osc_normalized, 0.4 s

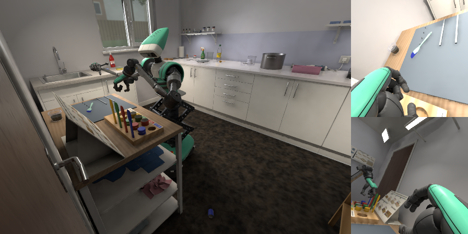R 523 -298 1082, 2 85 -52, 30 49 82, 32, tips 15 23 124, 23 70 125, 7 70 125, -10 40 66, -22 39 60. L 469 195 1012, 1 0 -100, -82 57 -1, 12, tips 18 -28 106, 17 -66 108, 6 -43 74, -10 -40 66, -22 -39 60. Base. Camera 714 1260 1347, -47 -75 -46, -84 54 -3

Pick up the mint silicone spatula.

[0.000, 0.000, 0.000, 0.000, 0.000, 0.000, 0.33, 0.000, 0.000, 0.000, 0.000, 0.000, 0.000, 0.000, 0.000, 0.000, 0.000, 0.000, 0.000, 0.000, 0.000, 0.000, 0.201, -0.307, -0.070, -0.001, 0.004, 0.090, 0.75, 0.000, 0.000, 0.000, 0.000, 0.000, 0.000, 0.000, 0.000, 0.000, 0.000, 0.000, 0.000, 0.000, 0.000, 0.000, 0.000, 0.000, 0.000]
